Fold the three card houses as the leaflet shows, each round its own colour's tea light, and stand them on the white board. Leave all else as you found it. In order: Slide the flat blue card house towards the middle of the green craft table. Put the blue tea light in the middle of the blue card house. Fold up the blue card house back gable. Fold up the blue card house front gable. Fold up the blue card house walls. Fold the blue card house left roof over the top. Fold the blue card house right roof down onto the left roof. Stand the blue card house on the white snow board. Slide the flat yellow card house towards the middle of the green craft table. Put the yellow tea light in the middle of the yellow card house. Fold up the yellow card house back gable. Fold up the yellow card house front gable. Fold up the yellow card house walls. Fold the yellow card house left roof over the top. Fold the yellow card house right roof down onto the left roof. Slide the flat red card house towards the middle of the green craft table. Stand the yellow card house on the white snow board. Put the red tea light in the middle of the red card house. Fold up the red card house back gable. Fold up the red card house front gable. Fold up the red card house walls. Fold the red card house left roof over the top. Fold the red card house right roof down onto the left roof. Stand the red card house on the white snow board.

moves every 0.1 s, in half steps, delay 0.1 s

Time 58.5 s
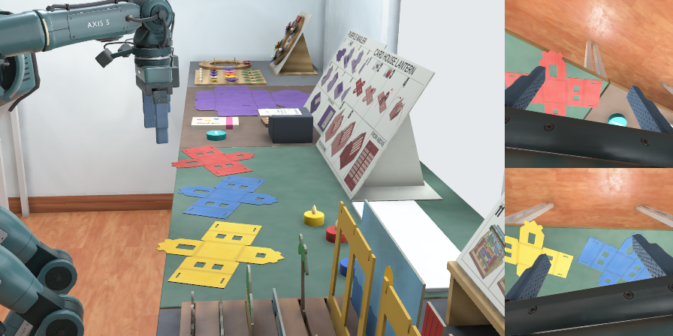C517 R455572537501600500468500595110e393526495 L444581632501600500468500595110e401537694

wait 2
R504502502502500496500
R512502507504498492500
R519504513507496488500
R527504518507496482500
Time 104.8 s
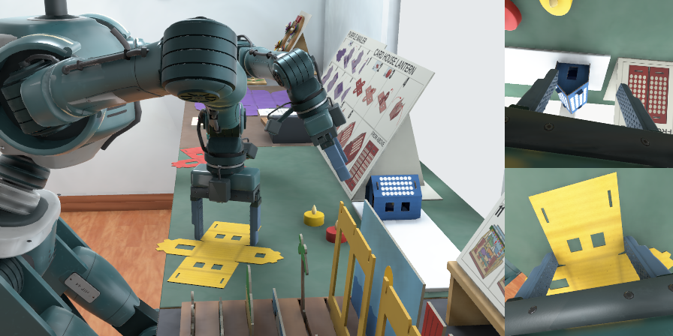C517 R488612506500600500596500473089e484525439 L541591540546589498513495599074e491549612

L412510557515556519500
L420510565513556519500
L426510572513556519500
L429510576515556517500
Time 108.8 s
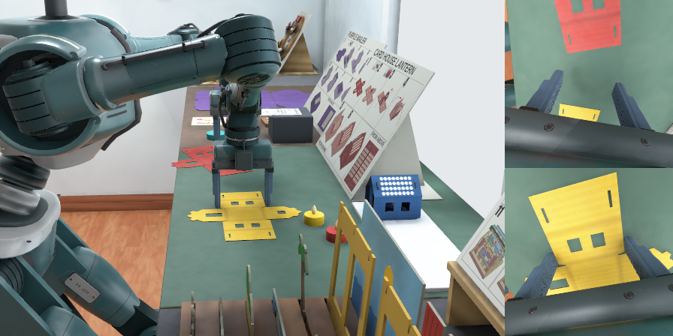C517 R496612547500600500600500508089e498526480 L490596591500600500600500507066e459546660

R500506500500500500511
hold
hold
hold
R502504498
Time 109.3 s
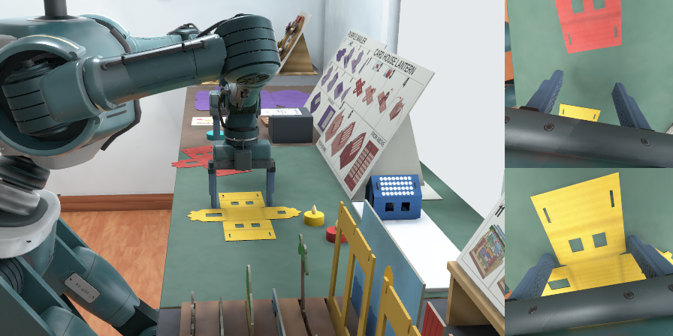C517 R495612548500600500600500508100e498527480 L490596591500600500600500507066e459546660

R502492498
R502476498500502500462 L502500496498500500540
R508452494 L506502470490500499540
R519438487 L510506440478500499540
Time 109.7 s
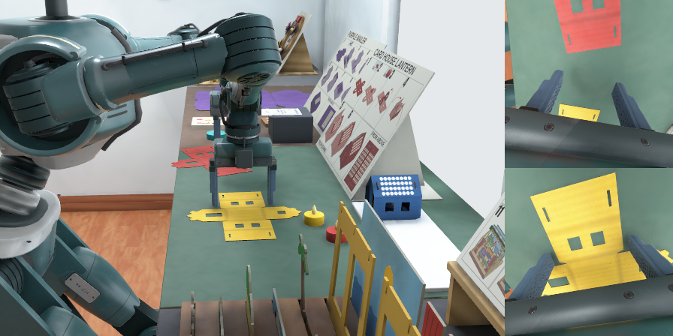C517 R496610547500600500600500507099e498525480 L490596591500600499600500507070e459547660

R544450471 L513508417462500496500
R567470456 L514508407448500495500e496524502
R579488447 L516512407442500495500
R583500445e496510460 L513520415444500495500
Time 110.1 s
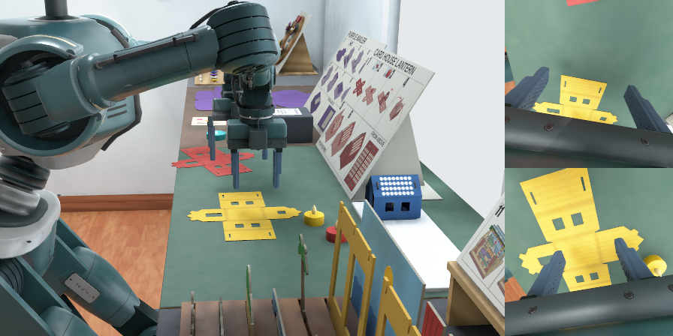C517 R504600542500600500600500507063e496522472 L493598575502597474600500507106e461551658

R581506447e498512470 L510530440460500496500
R577506448e498512474 L506534468478500499500
R567504456 L503524488490500499500
R550502467
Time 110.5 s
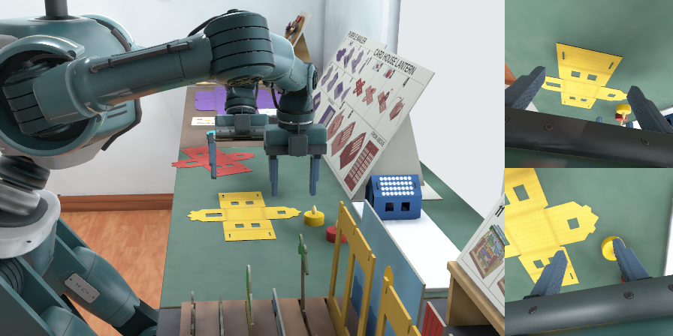C517 R520600532500600500600500507062e495524464 L495603562504585448600500507110e459558658

R527500482
R508500492 L498500500
hold
hold
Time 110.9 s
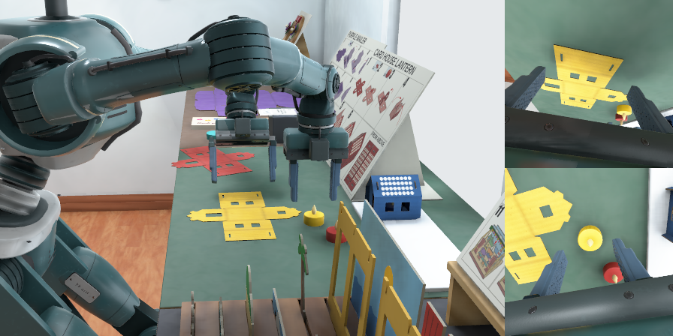C517 R528600525500600500600500507062e495526462 L495604561504584446600500507110e459559659

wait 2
R500500502
hold
R500500502
hold
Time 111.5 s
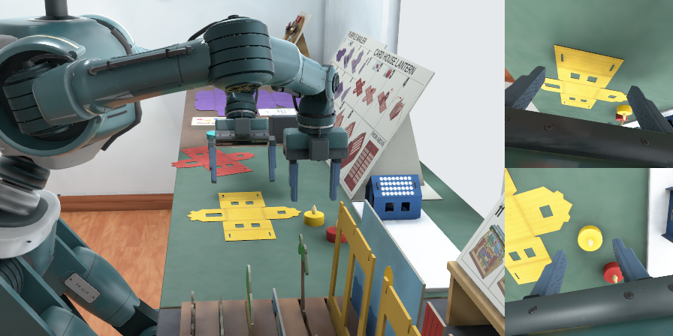C517 R528600526500600500600500507062e495526462 L495604561504584446600500507110e459559659

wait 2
R500528500 L496520500500498500500
R502552498 L492540500500496500500
R504554498 L492542500500496500500
R502538498 L494530502
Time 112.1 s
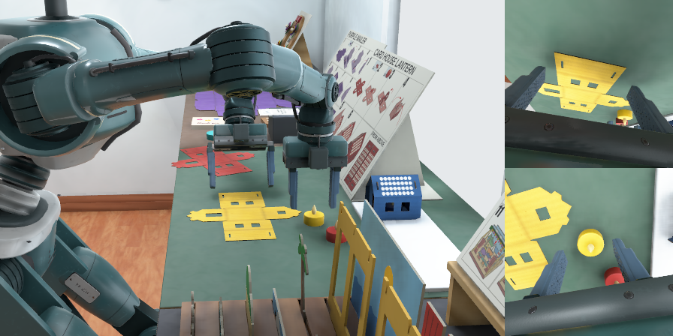C517 R528606526500600500600500507062e496529463 L494609561505584446600500508110e458561659

R500520498 L496516502
hold
R502500500 L498512500502500500500
R502500500500500500468 L498512500502500500477
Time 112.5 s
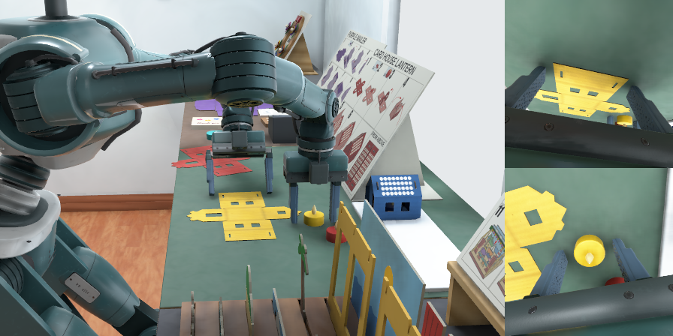C517 R529611525500600500600500507062e497531463 L493611561505583445600500509109e457562659

hold
hold
L498512500
hold
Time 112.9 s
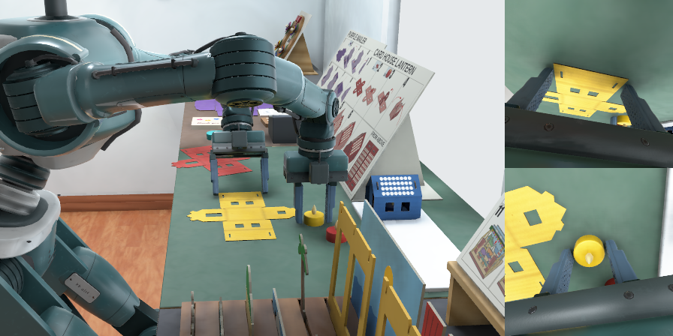C517 R529611525500600500600500507041e497531463 L493611562505583445600500509089e457562659

hold
hold
R500500500500500500493
R500500500500500500504
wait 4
R498474502500500500490
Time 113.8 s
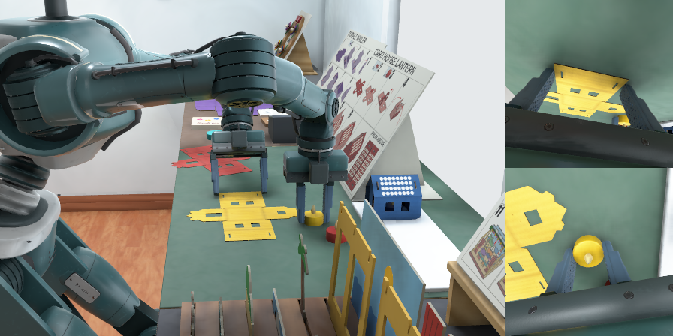C517 R529611525500600500600500507036e497531463 L493611562505583445600500509089e457562659

R492448504
R465440512
R437452520500498500500
R416472525e490464501
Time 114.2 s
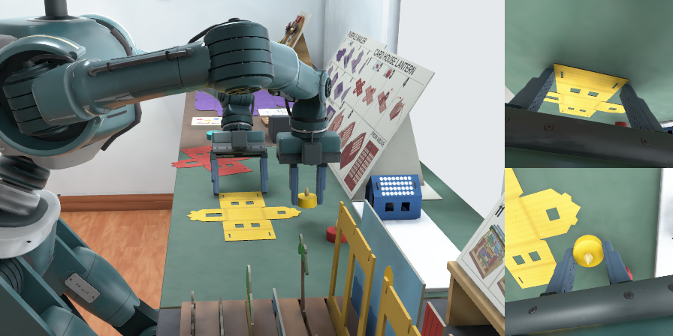C517 R525602526500600500600500507036e495527462 L493611562505583445600500509089e457562659

R410492529500498502500
R408502531500496502500
R410506529
R429514522
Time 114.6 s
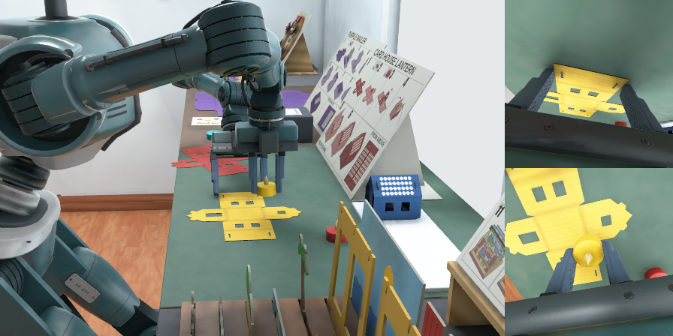C517 R507599532501600500600499509036e494521463 L493611562505583445600500509089e457562659

R453522515
R477518509
R494508502
hold
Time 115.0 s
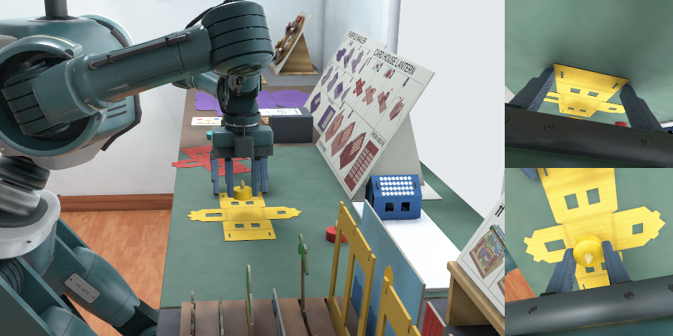C517 R496602536500600500600500509036e495521467 L493611562505583445600500509089e457562659

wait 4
R502500500
hold
hold
hold
R504522498
R506542498500502500500
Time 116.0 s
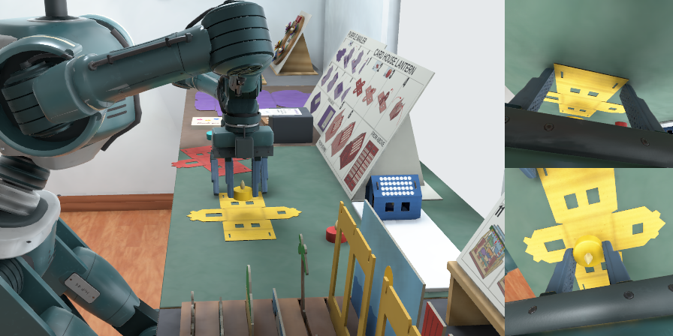C517 R496602536500600500600500509036e495521467 L493611562505583445600500509089e457562659

R506542500e507516510
R504530500500502500512
R502516500
hold
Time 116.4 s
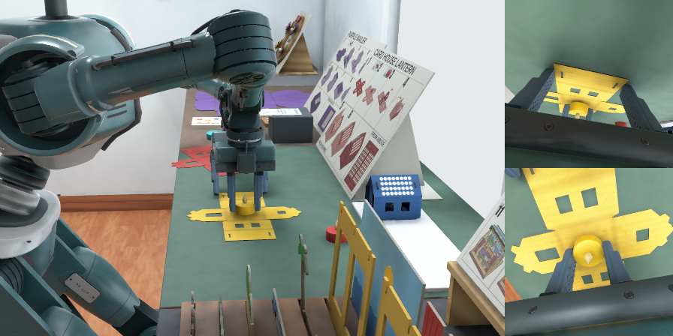C517 R497610536500600500600500508041e496525468 L493611562505583445600500509089e457562659

hold
R500498500500500500518
R502482500
R504464500500500502500 L498510500
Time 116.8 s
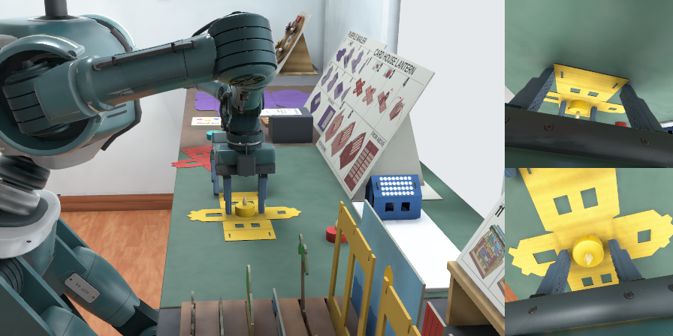C517 R497611536500600500600500508056e496525468 L493611562505583445600500509089e457562659

R522448501500500508500 L498502500
R544442503499500512500 L498492500
R568460506499500516500 L500482498
R586486507497500516500 L502480498
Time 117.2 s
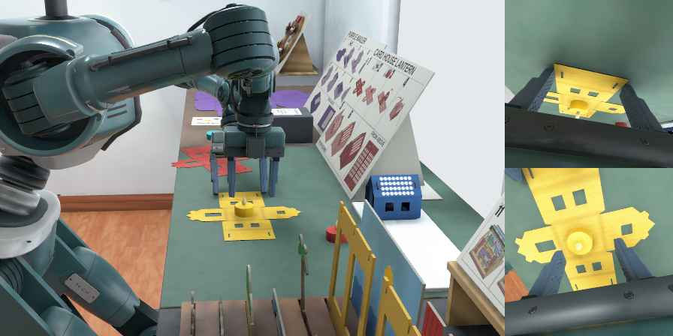C517 R501601536495600500600505508066e495522466 L493611562505584446600500509089e457562659

R582516507497500516500 L502488500
R564534506499500514500
R536546502500500508500
R512548501
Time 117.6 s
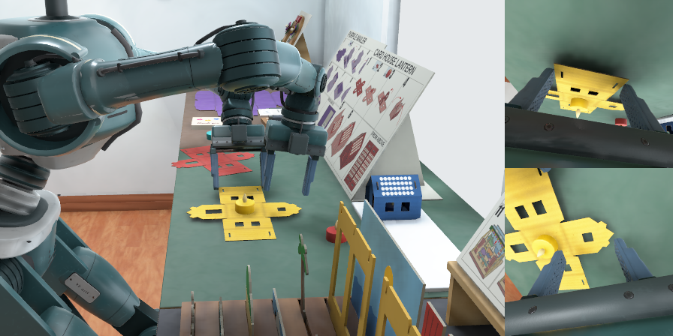C517 R518602537483599499598517508066e498529472 L493608561505584446600500510089e457561659

R496538500
R490522499
R484510499
R478502499
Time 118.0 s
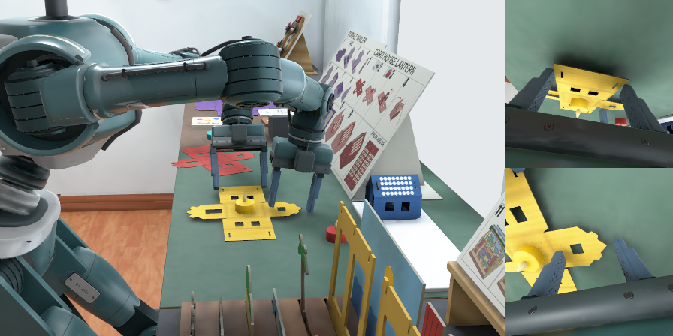C517 R518609537482598499598518508066e499534473 L493608561505584446600500509089e457561659

R484490499e496484494
R492480500 L500500500
R490474499
R486470499
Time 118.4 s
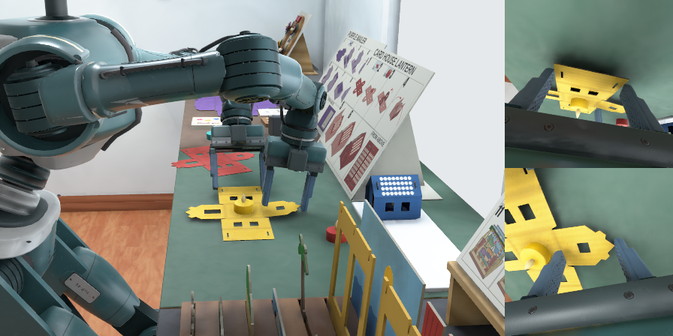C517 R516608537483599499598517508066e498531472 L493608561505584446600500509089e457561659

R480464499500500498500
R472462498500500496500
R460464498500500494500
R452470497501500490500
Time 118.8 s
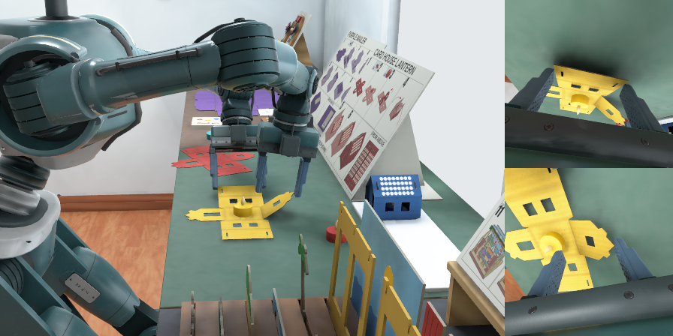C517 R511600537485599499599515508066e497527470 L493608561505584446600500509089e457561659

R446476495501500486500
R442482495501500486500
R438490494503500488500e485464491 L500500500500498500500
R436496496503500488500e486468495
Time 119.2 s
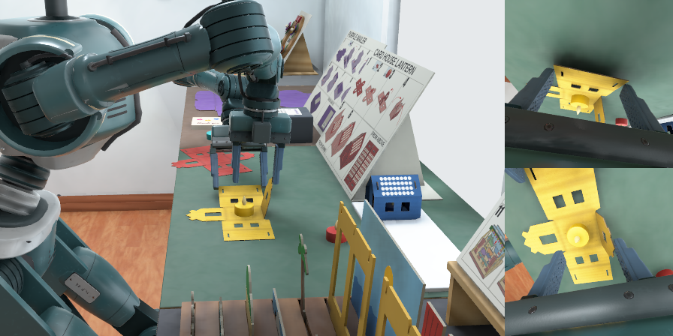C517 R502595536493600499599507508066e494520466 L493608561505584446600500509089e457561659

R434500494501500488500
R436502496501500486500 L500498500
R436500496501500484500 L500490500
R436502494501500484500 L500484500
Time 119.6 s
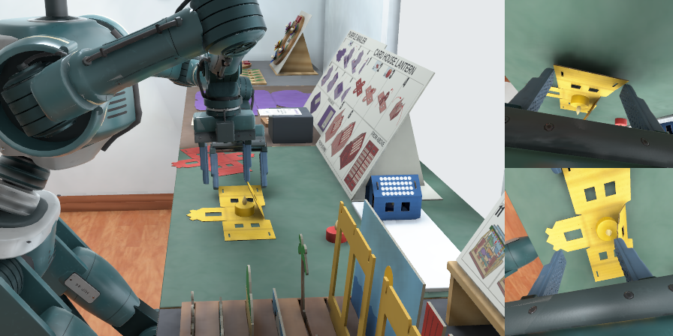C517 R488595535503600500600497507066e492513466 L493608561505584446600500510089e457561659

R446514495501500486500 L500486500
R464528498501500488500
R480538499500500492500 L500500500
R492536500e509510523
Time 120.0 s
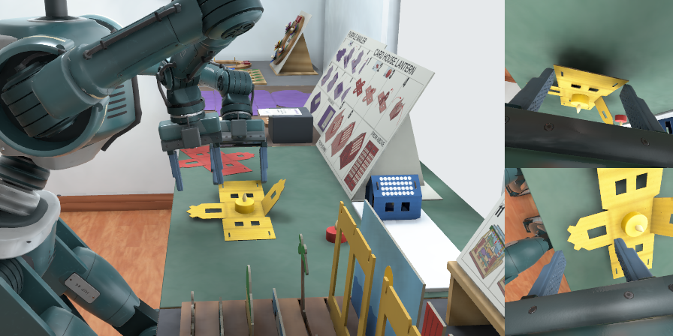C517 R475598534516599501598484507066e491509472 L493605561506584446600500510089e457560659

R498522500
hold
hold
hold
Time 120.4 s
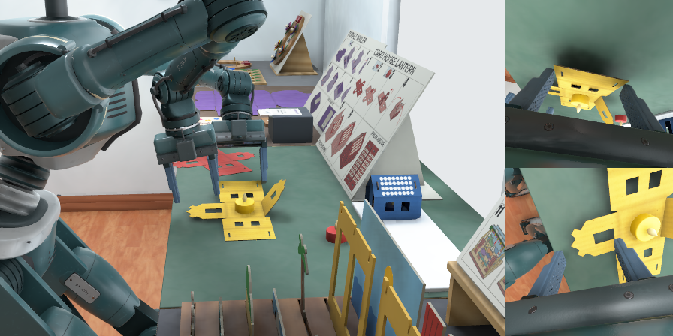C517 R474603534517598501598483507066e492511476 L493605561506584446600500510089e457560659

hold
R502522498
R502540496500498500500
R504538496
R508522498
